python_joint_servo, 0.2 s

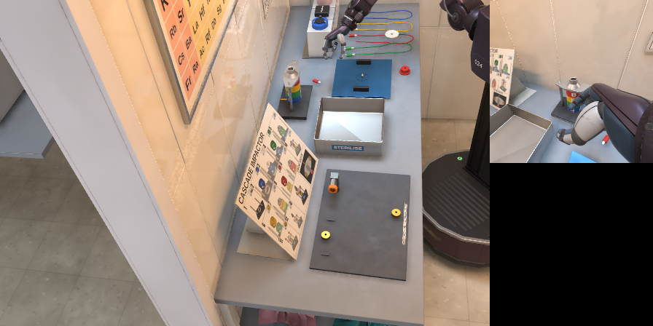R joints 11 119 -43 114 47 1 117, 435 -413 941, 40 54 -74, 80 -59 0, 25, tips 12 13 104, 13 66 105, 5 36 62, -8 34 56, -18 33 50. Torso joints 572. Base. Camera 1312 931 2142, -22 -65 -73, -87 46 -15
arm.servo_j([0.184, 2.072, -0.745, 1.983, 0.820, 0.021, 2.037])
arm.gripper.move(0.025)
arm.move_thumb(0.012, 0.013, 0.104)
arm.move_index(0.013, 0.066, 0.105)
arm.move_middle(0.005, 0.036, 0.062)
arm.move_ring(-0.008, 0.034, 0.056)
arm.move_little(-0.018, 0.033, 0.050)
torso.move(0.572)
base.move(0.000, 0.000, 0.000)

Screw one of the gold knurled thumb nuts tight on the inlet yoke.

arm.servo_j([0.484, 1.941, -0.868, 2.213, 0.724, -0.319, 2.059])
arm.move_thumb(0.013, 0.013, 0.104)
arm.move_little(-0.017, 0.033, 0.050)
torso.move(0.573)
